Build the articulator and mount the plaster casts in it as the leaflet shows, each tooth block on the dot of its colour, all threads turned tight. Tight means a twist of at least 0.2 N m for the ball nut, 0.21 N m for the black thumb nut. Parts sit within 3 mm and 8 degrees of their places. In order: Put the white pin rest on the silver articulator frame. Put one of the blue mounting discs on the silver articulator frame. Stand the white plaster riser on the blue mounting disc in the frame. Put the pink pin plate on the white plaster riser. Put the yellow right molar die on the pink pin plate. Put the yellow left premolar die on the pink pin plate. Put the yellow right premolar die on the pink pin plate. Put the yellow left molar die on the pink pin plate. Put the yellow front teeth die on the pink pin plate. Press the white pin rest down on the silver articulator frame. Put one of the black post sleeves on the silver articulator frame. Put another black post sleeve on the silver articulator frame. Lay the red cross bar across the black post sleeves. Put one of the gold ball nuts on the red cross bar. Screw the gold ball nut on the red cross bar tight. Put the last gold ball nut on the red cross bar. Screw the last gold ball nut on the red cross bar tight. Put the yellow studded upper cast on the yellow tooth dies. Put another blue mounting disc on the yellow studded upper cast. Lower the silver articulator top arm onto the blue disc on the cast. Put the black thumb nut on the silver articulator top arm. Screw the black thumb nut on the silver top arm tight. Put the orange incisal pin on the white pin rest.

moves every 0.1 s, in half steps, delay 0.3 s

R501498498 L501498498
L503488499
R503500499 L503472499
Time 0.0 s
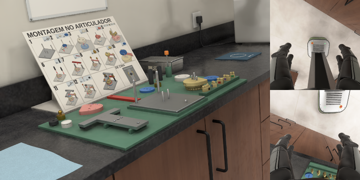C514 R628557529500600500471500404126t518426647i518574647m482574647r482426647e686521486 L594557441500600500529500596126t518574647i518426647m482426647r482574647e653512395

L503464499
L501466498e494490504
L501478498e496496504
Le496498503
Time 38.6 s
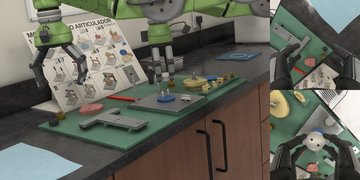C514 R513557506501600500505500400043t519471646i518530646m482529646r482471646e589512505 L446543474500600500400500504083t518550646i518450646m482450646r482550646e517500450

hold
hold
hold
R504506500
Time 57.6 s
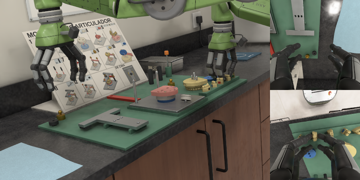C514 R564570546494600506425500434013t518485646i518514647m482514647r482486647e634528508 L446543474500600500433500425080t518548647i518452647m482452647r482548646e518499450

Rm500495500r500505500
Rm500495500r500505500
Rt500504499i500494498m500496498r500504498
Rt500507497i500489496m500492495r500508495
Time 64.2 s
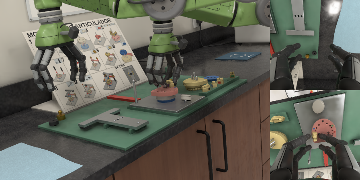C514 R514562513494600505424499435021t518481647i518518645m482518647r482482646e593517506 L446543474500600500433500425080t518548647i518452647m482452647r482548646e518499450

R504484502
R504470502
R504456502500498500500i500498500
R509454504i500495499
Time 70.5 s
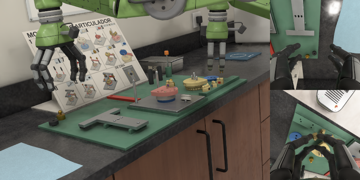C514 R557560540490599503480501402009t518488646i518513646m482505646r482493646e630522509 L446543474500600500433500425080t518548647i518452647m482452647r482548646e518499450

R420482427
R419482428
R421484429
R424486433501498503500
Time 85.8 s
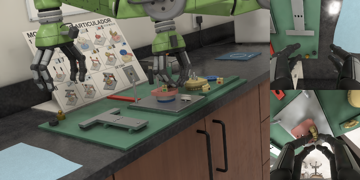C514 R521561502506598483595500532014t518487645i518517647m482511646r482493646e594506507 L446543474500600500433500425080t518548647i518452647m482452647r482548646e518499450

Rt501493502r500497500
Rt500495502
hold
hold
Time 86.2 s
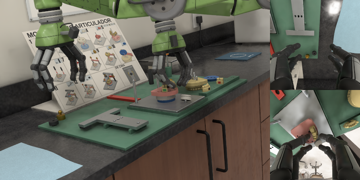C514 R521561502506598483595500532024t519479646i518519647m482518646r482483646e594506507 L446543474500600500433500425080t518548647i518452647m482452647r482548646e518499450

R503486499t500497502
R504470500500498500500t500500501m500501500r500499500
R509458504500496500500t500503499i500497499m500497499r500503499
R519458512502494501500t500508497i500491497m500492497r500508497
R537470525502486501500t500503499i500501500m500501500r500499500
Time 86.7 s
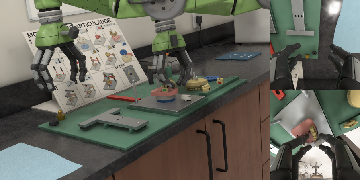C514 R521560502506598483595500532027t519476647i518519647m482518646r482482646e594505507 L446543474500600500433500425080t518548647i518452647m482452647r482548646e518499450

R557488538502478501500i500503501m500503501r500497501
R575504551504470502500t500499501
R585512558506464501500
R590518561506462501500
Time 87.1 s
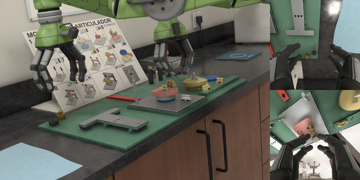C514 R526552506506599485592500539018t519481646i518515645m482515645r482485645e600502508 L446543474500600500433500425080t518548647i518452647m482452647r482548646e518499450

R590520561504462502500
R589522560504464502500e568522503
R585522558504464502500e564534498 Le499494502
R575524551504468500500e554526496
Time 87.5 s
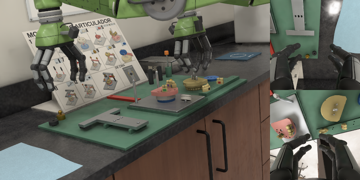C514 R543555518507599490579501561022t519481646i518519647m482519646r482482646e616504510 L446543474500600500433500425080t518548647i518452647m482452647r482548646e518499450

R560522541504476500500e543516495
R544520529503484499500e529518496 Le499500502
R529512519502488501500
R513506509
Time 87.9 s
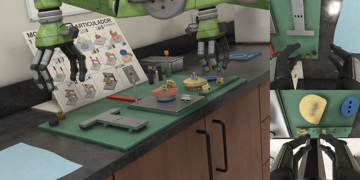C514 R558558528507600493564501577022t519481646i518519647m482519646r482482646e626508509 L446543474500600500433500425080t518548647i518452647m482452647r482548646e518498450

hold
hold
R503498499
hold
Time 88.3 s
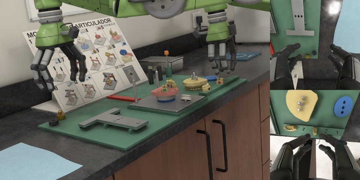C514 R564562533507600495557500582022t519481646i518519647m482519646r482482646e631511508 L446543474500600500433500425080t518548647i518452647m482452647r482548646e518499450

hold
R503512499
R502524501
R502530501
R504528502
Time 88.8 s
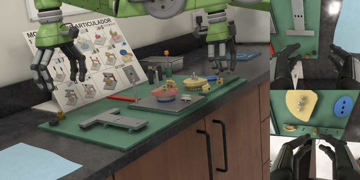C514 R564562533507600495557500582022t519481646i518519647m482519646r482482646e631511508 L446543474500600500433500425080t518548647i518452647m482452647r482548646e518499450

R504526500
R503522499
R503512499
hold
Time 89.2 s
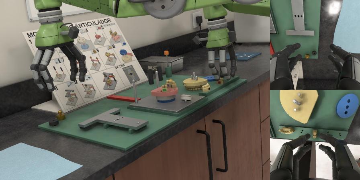C514 R564568533507600495557500582022t519481646i518519647m482519646r482482646e631514508 L446543474500600500433500425080t518548647i518452647m482452647r482548646e518499450

hold
Rt500503500i500497500m500498500r500502500
Rt500505500i500495500m500496500r500504500
hold
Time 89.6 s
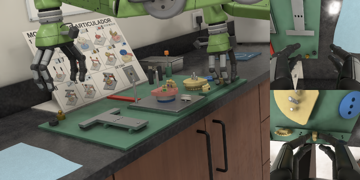C514 R564570533507600495557500582022t519481646i518519647m482519646r482482646e631515508 L446543474500600500433500425080t518548647i518452647m482452647r482548646e518499450

Rt500505500i500495500m500496500r500504500
Rt500505500i500495500m500496500r500504500
Rt500505500i500495500m500496500r500504500
Rt500499500i500500499m500495500r500504500
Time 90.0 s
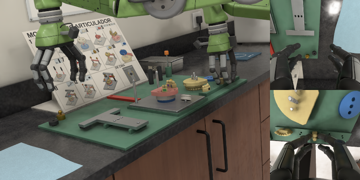C514 R564570533507600495557500582013t519485646i518515647m482515646r482485646e631515508 L446543474500600500433500425080t518548647i518452647m482452647r482548646e518499450

Ri500500499m500495500r500504500
Rm500495500r500504500
Rm500495500r500504500
Rm500495500r500504500
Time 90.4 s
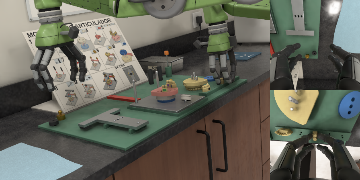C514 R564570533507600495557500582012t519486647i518514647m482510646r482490646e631515508 L446543474500600500433500425080t518548647i518452647m482452647r482548646e518499450

Rt500502499i500498499m500499499r500501499
Rt500505498i500493498m500494497r500506497
Rt500508497i500490496m500491495r500509495
hold
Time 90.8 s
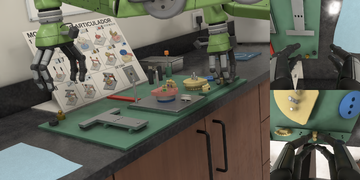C514 R564570533507600495557500582012t519486647i518514646m482506647r482492647e631515508 L446543474500600500433500425080t518548647i518452647m482452647r482548646e518499450

hold
R502482501i500491497
R501466498
R486458488
R470460476
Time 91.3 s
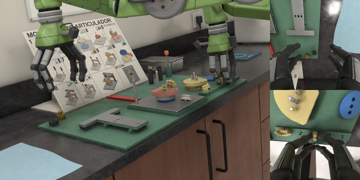C514 R564570533507600495557500582009t519488646i518513646m482505646r482494645e631515508 L446543474500600500433500425080t518548647i518452647m482452647r482548646e518499450

R444464461
R424466446
R413470441
R411470437501498503500
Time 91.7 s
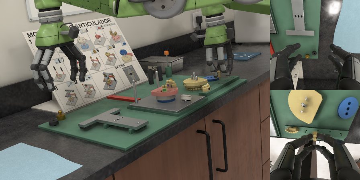C514 R559562529507600495557500582009t519488646i518513646m482505646r482494645e626511509 L446543474500600500433500425080t518548647i518452647m482452647r482548646e518499450

R411472436
R411474436500500504500
R412480438
R414486439
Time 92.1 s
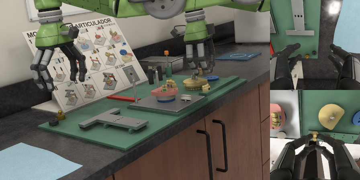C514 R543557519507600496556499583009t519488646i518513646m482505646r482494645e613508509 L446543474500600500433500425080t518548647i518452647m482452647r482548646e518499450

R424496446500500504500
R437506455
R458508468
R474506480
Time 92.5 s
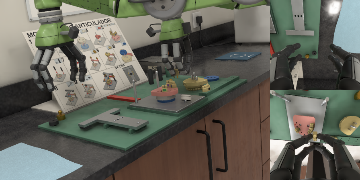C514 R523553505507600496556499583009t519488646i518513646m482505646r482494645e596503505 L446543474499600500433500425080t518548647i518452647m482452647r482548646e518499450

R490502493
R501500498
hold
hold
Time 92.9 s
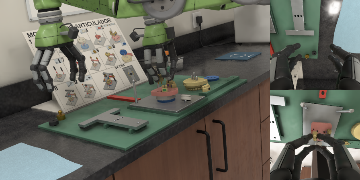C514 R513554498506600497556499583009t519488646i518513646m482505646r482494645e586502502 L446543474500600500433500425080t518548647i518452647m482452647r482548646e518499450

hold
R503506499
R503514499
R503518499
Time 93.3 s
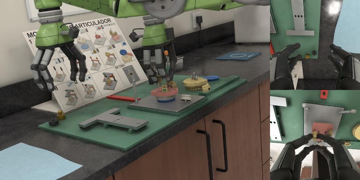C514 R512554498505600497556500583009t519488646i518513646m482505646r482494645e586502502 L446543474500600500433500425080t518548647i518452647m482452647r482548646e518499450

R502518501
R504516502
R504514502
R504508500
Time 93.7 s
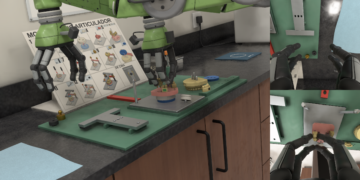C514 R512557498505600497556500583009t519488646i518513646m482505646r482494645e586504502 L446543474500600500433500425080t518548647i518452647m482452647r482548646e518499450

hold
hold
hold
R503504499
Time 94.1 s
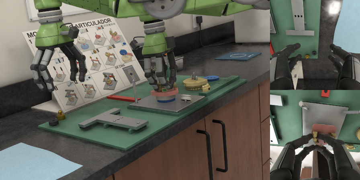C514 R512560498505600497556500583009t519488646i518513646m482505646r482494645e586505502 L446543474500600500433500425080t518548647i518452647m482452647r482548646e518499450

R503510499
R502508501
R504502502
hold
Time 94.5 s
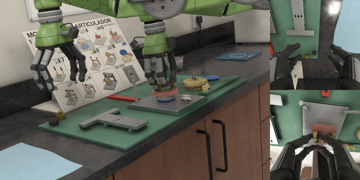C514 R512561498505600496556500583009t519488646i518513646m482505646r482494645e586505502 L446543474500600500433500425080t518548647i518452647m482452647r482548646e518499450

hold
Rt500504498i500493497m500494497r500506497
Rt500501499i500498499m500498499r500502499
Rt500499500i500501500m500501500r500499500
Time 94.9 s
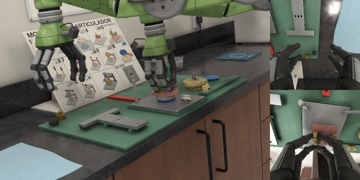C514 R512561498505600497556500583009t519488646i518513646m482505646r482494645e587505502 L446543474500600500433500425080t518548647i518452647m482452647r482548646e518499450

Rt500499500i500502500m500501500r500499500
Rt500498500i500503500m500502500r500498500
Rt500498500m500502500r500498500
Rt500494500i500507501m500507500r500493500
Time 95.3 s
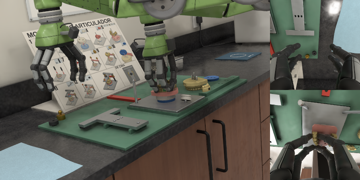C514 R512561498505600497556500583011t519486646i518513646m482507646r482492646e587505502 L446543474500600500433500425080t518548647i518452647m482452647r482548646e518499450

Rt500496500i500509501m500510500r500491500
Rt500498500i500510502m500510501r500492501
Ri500509502
Ri500507502
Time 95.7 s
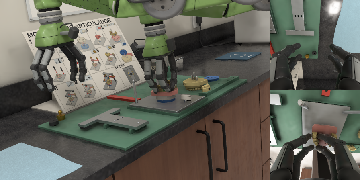C514 R512562498505600497556500583019t519481646i518516645m482512646r482487646e587505502 L446543474500600500433500425080t518548647i518452647m482452647r482548646e518499450

Ri500507502r500498500
Ri500506502
Rr500499500
Ri500505502
R504498502
R504486502i500505502
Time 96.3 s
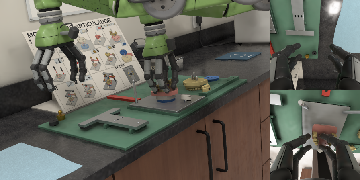C514 R512561498505600497556500583025t519481646i518522646m482519647r482481646e587505502 L446543474500600500433500425080t518548647i518452647m482452647r482548646e518499450

R504470500i500504502
R504456500500504500500i500498500
R510454503500510500500t500497500i500496499m500503500r500497500
R518464509498522499500
R526476515497538496500r500498500
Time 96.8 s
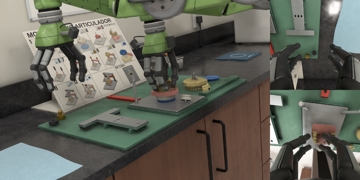C514 R512557498505600497557500583029t519481646i518526648m482519647r482481646e587503502 L446543474500600500433500425080t518548647i518452647m482452647r482548646e518499450

R536482522497554496500
R543482526497564496500
R547486526496568496500
R547490526495570497500e539512515
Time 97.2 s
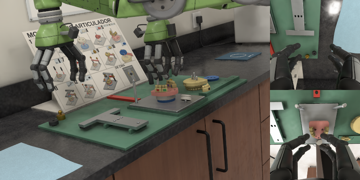C514 R516551500505600494573500569028t519478646i518522647m482521647r482479646e590503504 L446543474500600500433500425080t518548647i518452647m482452647r482548646e518499450

R547500526495572497500e546516516
R547510528496572498500e546518512
R547524528496570498500
R546528525494570499500
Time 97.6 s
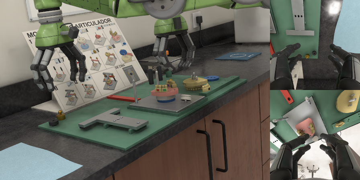C514 R524548505502599490595501532028t519478646i518522647m482521647r482479646e597506507 L446543474500600500433500425080t518548647i518452647m482452647r482548646e518498450

R546536525494568499500
R544538524496566500500
R538536521497558501500
R531530518497546501500
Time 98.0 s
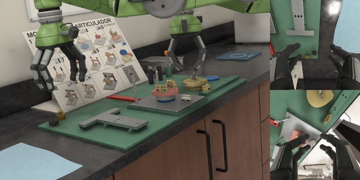C514 R534553511495599486597501474028t519478646i518522647m482521647r482479646e612516509 L446543474500600500433500425080t518548647i518452647m482452647r482548646e518498450

R523522512497532501500
R517514506500522500500
hold
R504500502500502500500
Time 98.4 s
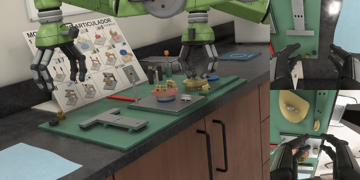C514 R541560515489598486579500439028t519478646i518522647m482522647r482479646e620523509 L446543474500600500433500425080t518548647i518452647m482452647r482548646e518498450

hold
hold
hold
R504510502
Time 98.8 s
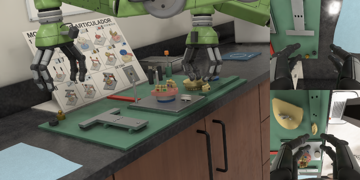C514 R542562516488598487575500434028t519478646i518522647m482522647r482479646e622524508 L446543474500600500433500425080t518548647i518452647m482452647r482548646e518498450

R504522502
R502530501
R502530501
R503526499
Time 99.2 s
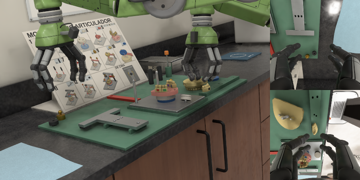C514 R542563516488598487575500434028t519478646i518522647m482522647r482479646e622525508 L446543474500600500433500425080t518548647i518452647m482452647r482548646e518498450

R504520500
R504510500
hold
hold
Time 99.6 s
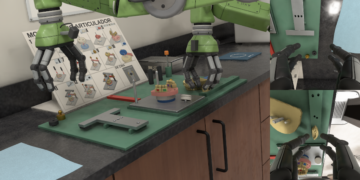C514 R542569516489598487575500434028t519478646i518522647m482522647r482479646e622526508 L446543474500600500433500425080t518548647i518452647m482452647r482548646e518498450

R502500501t500502500i500496500m500497500r500503500
Rt500504500i500494500m500494500r500505500
Rt500504500i500494500
Rt500504500i500494499m500494499r500505500
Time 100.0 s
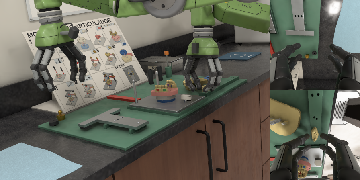C514 R542570516488598487575500434028t519478646i518522647m482521647r482479646e623527508 L446543474500600500433500425080t518548647i518452647m482452647r482548646e518498450

Rt500504500i500499499m500494500r500505500
Rt500504500i500499499m500495500r500505500
Rt500504500m500495500r500505500
Rt500504500m500495500r500505500
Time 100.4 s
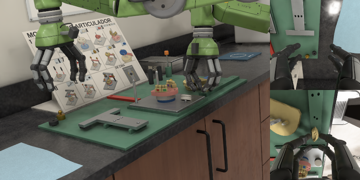C514 R542570516488598487575500434018t519484646i518518647m482514646r482485647e623527508 L446543474500600500433500425080t518548647i518452647m482452647r482548646e518498450

Rt500499500m500495500r500505500
Rt500499500m500495500r500505500
Rm500495500r500505500
Rt500503499i500495498m500497498r500503498
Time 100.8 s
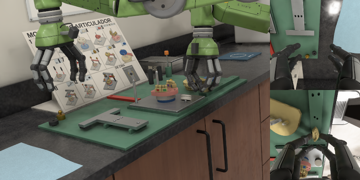C514 R542570516488598487575500434016t519487647i518519647m482509647r482490647e623527508 L446543474500600500433500425080t518548647i518452647m482452647r482548646e518498450

Rt500507498i500490497m500492496r500507496
Rt500508497i500489496m500491495r500509495
hold
Ri500488496
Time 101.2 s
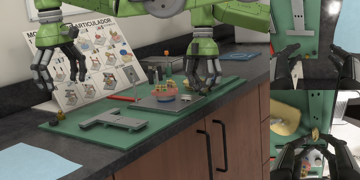C514 R542570516488598487575500434016t519487646i518518647m482506646r482493646e623527508 L446543474500600500433500425080t518548647i518452647m482452647r482548646e518498450

hold
Rt500505498
hold
R503496499
